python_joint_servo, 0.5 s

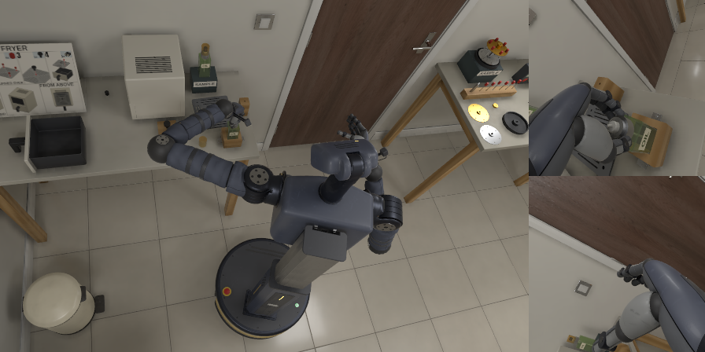R joints 0 22 -11 144 20 -44 106, 465 -95 1173, 44 89 10, 90 -43 -11, 96, tips 15 -12 123, 21 106 124, 4 106 125, -13 107 122, -28 104 102. L joints 87 84 -99 118 72 -45 20, 479 345 994, -1 1 -100, -94 34 1, 30, tips 17 -26 124, 24 -69 125, 6 -72 125, -10 -41 57, -22 -41 52. Torso joints 750. Base. Camera -513 317 2351, 49 -9 -87, 15 -97 18
right.servo_j([-0.002, 0.389, -0.184, 2.510, 0.357, -0.776, 1.854])
right.gripper.move(0.096)
right.move_thumb(0.015, -0.012, 0.123)
right.move_index(0.021, 0.106, 0.124)
right.move_middle(0.004, 0.106, 0.125)
right.move_ring(-0.013, 0.107, 0.122)
right.move_little(-0.028, 0.104, 0.102)
left.servo_j([1.525, 1.464, -1.722, 2.059, 1.258, -0.789, 0.356])
left.gripper.move(0.030)
left.move_thumb(0.017, -0.026, 0.124)
left.move_index(0.024, -0.069, 0.125)
left.move_middle(0.006, -0.072, 0.125)
left.move_ring(-0.010, -0.041, 0.057)
left.move_little(-0.022, -0.041, 0.052)
torso.move(0.750)
base.move(0.000, 0.000, 0.000)

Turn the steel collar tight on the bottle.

right.servo_j([-0.010, 0.388, -0.186, 2.504, 0.355, -0.764, 1.850])
left.servo_j([1.502, 1.360, -1.686, 1.744, 2.035, -0.944, -0.928])
left.gripper.move(0.015)
left.move_thumb(0.017, -0.058, 0.112)
left.move_index(0.022, -0.055, 0.120)
left.move_middle(0.006, -0.054, 0.118)
left.move_ring(-0.010, -0.044, 0.055)
left.move_little(-0.022, -0.042, 0.051)
torso.move(0.753)
